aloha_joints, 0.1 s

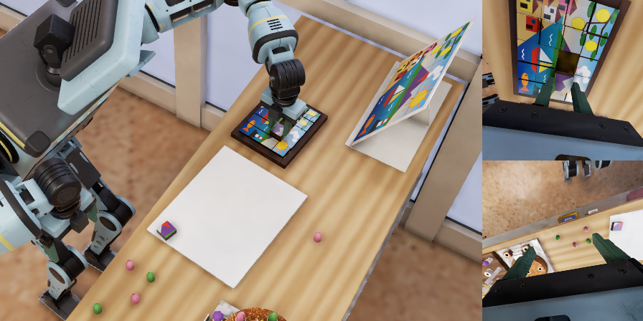R joints 152 58 -91 127 -59 101 -109, 357 -244 224, 0 0 -100, 0 100 0, 110. L joints 146 64 -122 103 -80 80 124, 491 386 56, -1 0 -100, 100 -3 -1, 35. Torso joints 380. Base. Camera 1023 -700 1579, -29 50 -81, 82 57 5
[2.544, 1.108, -2.132, 1.802, -1.396, 1.397, 2.159, 0.32, 2.656, 1.016, -1.592, 2.216, -1.037, 1.756, -1.894, 1.00, 0.380, 0.000, 0.000, 0.000]

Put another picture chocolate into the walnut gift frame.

[2.535, 1.108, -2.134, 1.804, -1.402, 1.388, 2.162, 0.27, 2.656, 1.016, -1.592, 2.216, -1.037, 1.756, -1.894, 1.00, 0.380, 0.000, 0.000, 0.000]
